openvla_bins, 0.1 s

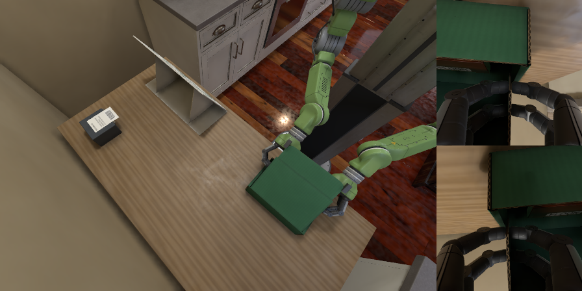R 194 86 760, -57 78 26, 71 63 -32, 0, tips 18 -9 130, 18 6 130, -18 7 131, -18 -8 131. L 358 227 702, -57 78 27, 75 63 -21, 0, tips 18 8 130, 18 -7 130, -18 -6 130, -18 8 131. Base. Camera 1625, 2 -41 -91

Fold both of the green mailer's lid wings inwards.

128 128 128 128 128 128 1 128 127 128 128 130 129 128 130 129 128 125 130 128 128 128 128 128 128 1 128 128 128 128 128 128 128 128 128 128 128 128 128 128 128
